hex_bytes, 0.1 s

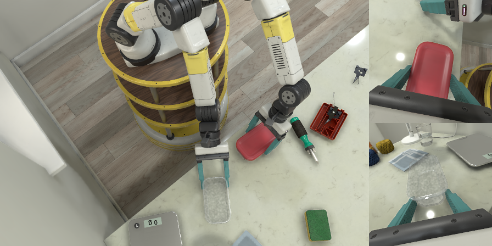R -11 1236 287, 5 57 -82, -100 0 -6, 72. L 150 1234 443, -34 91 -25, -58 0 81, 91. Camera 1257, -9 92 39, 100 9 0

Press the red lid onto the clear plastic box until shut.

7FF8157FF88E80479B6358897E37CA8167F281F428
